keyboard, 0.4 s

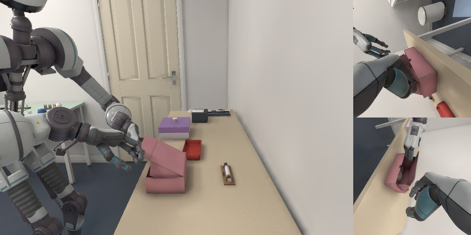R -167 349 672, 69 63 -36, 48 -2 88, 34, tips 21 31 153, 30 85 154, 5 86 155. L -104 423 935, 95 31 -8, 11 -7 99, 0, tips 22 -46 153, 29 -65 155, 7 -67 153. Base. Camera 1295, -2 29 96, 100 6 0

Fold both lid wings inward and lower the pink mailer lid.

R> d37 r35 w23 i9 e20 j15 z13 thumb 0 -8 0 index 0 8 0 middle 0 8 0
